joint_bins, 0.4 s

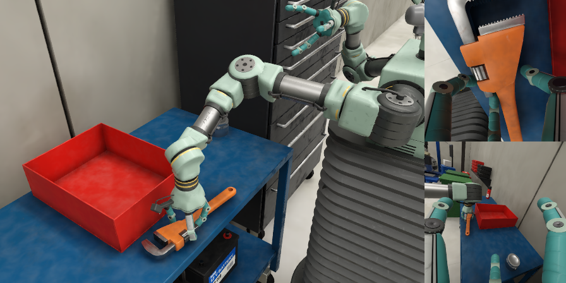R joints 53 36 -9 139 -116 77 -81, 404 -72 419, 38 92 -7, 88 -38 -27, 142, tips 0 -82 147, 71 41 147, -71 41 147. L joints 95 -2 115 97 -71 -77 118, 424 486 19, 0 -1 -100, 99 17 0, 58, tips 0 54 146, 25 -25 145, -18 -13 142. Torso joints 307. Camera -64 1029 767, 50 -67 -54, -81 -59 -2

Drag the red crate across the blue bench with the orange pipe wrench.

128 128 129 129 128 128 128 255 128 128 128 128 128 128 128 128 128 153 123 113 136 109 111 139 78 128 128 128 129 130 127 126 127 129 128
